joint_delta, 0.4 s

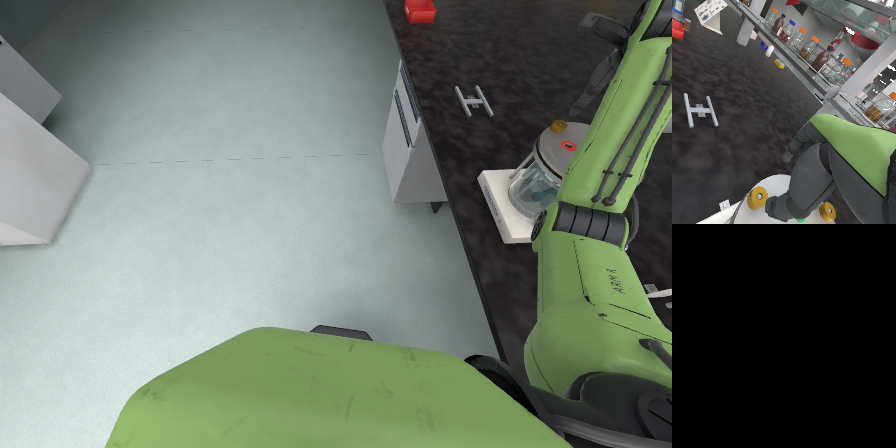R joints 55 28 84 -100 22, 643 -429 1087, 10 -9 -99, 76 -64 14, 32, tips 15 14 124, 15 79 125, 6 43 74, -10 40 66. Torso joints 669. Base. Camera 115 9 1407, 48 6 -87, 13 -99 0

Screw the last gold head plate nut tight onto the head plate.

R502506491502508497t500504500i499496500m500500500r500500500 B500500500
